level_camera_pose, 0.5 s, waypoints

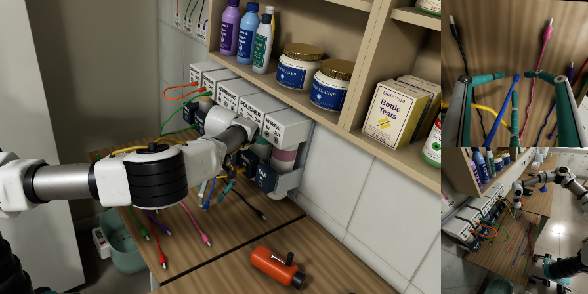R 17 733 829, -6 100 7, -99 -6 -10, 50, tips 0 -32 200, 27 16 199, -27 16 199. Base. Camera 780, 4 54 84, 100 -8 0
R504683457494600507401494490050t500500500i500500500m500500500 B500500500

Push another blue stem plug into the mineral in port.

R504680453494600507401494490041t500505500i496498500m504497500
